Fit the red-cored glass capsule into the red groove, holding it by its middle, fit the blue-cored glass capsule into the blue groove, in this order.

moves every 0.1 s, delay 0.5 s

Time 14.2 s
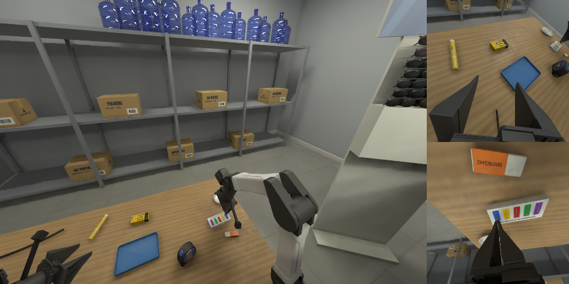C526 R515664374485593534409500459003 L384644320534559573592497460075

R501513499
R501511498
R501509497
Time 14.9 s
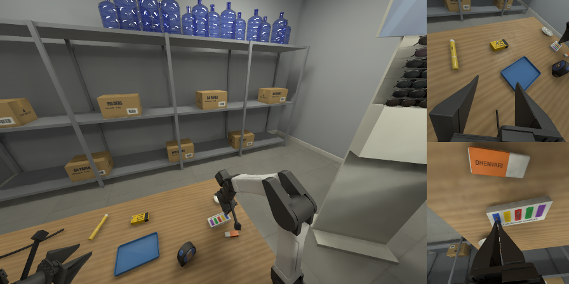C526 R515666374485593535409501459003 L384644320534559573592497460075

hold
R500503500500500500500
R499498502501500501512
R498497502
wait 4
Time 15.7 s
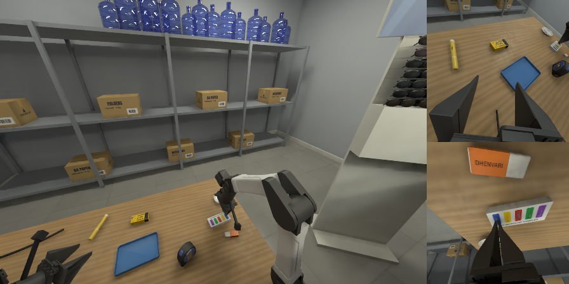C526 R515666374485593535409500459003 L384644320534559573592497460075

R500491498500499500500
R502484494499498499518
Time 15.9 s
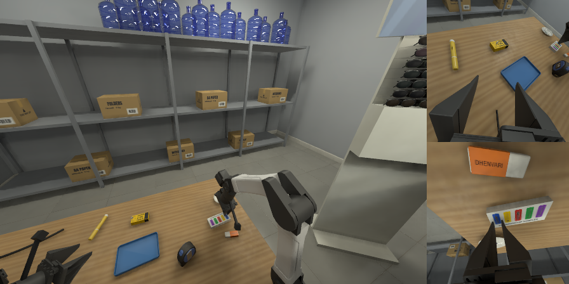C526 R515666374485593535409500459015 L384644320534559573592497460075

R503475493498496499500
R502467493498493500540
R503459492499492501540
R505454489500493501520
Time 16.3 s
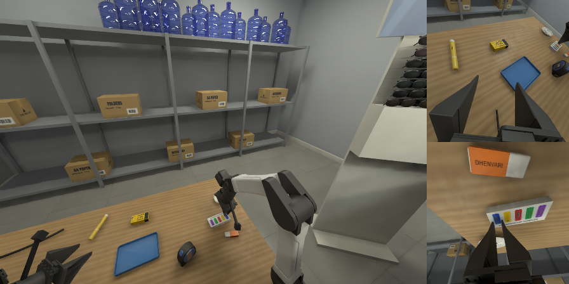C526 R515666374485593535409500459015 L384644320534559573592497460075

R507455489
R507461490502498502500
